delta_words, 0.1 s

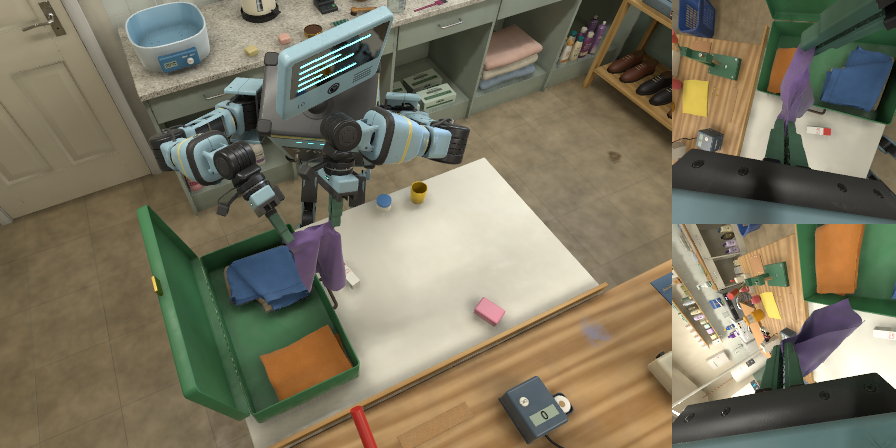R -134 858 579, 54 57 -62, -27 81 52, 4. L -28 851 621, -9 89 -44, -43 37 83, 3. Base. Camera 1240, -2 81 58, 100 3 0

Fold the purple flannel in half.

R right 0 tipaway 0 open 2 L right 2 up 1 away 1 tipaway 0 close 3 B501498540
